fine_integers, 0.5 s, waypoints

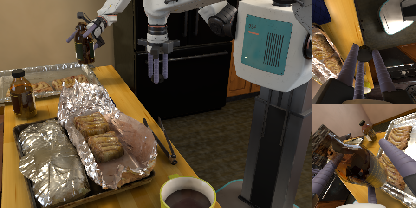R 564 -615 193, 86 42 -29, 47 -87 15, 100. L 517 -168 168, -1 1 -100, -94 33 1, 42. Camera 1245 661 614, -59 -67 -45, -76 65 1
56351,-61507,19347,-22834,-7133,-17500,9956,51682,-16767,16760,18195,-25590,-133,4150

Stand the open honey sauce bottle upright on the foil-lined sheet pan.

58809,-77677,14535,-24328,-4933,-18345,9008,54055,-25337,6386,16582,-26708,-43,218
